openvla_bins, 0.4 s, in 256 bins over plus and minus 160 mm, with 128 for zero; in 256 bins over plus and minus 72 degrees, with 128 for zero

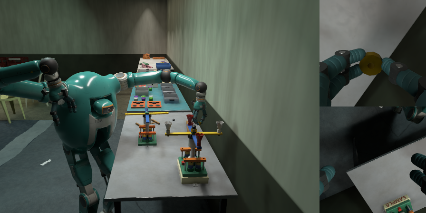R -430 42 1123, 12 89 44, 26 -46 85, 98, tips 0 -58 146, 12 56 147, -12 57 146. L 261 103 1632, -1 95 30, 87 -14 48, 19, tips 0 18 145, 12 -17 147, -12 -19 147. Base. Camera 1506, 1 -96 -29

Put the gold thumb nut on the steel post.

128 128 128 128 128 128 198 128 128 128 128 128 128 128 128 128 128 128 128 128 128 128 10 128 128 128 128 128 128 128 128 128 76 173 130
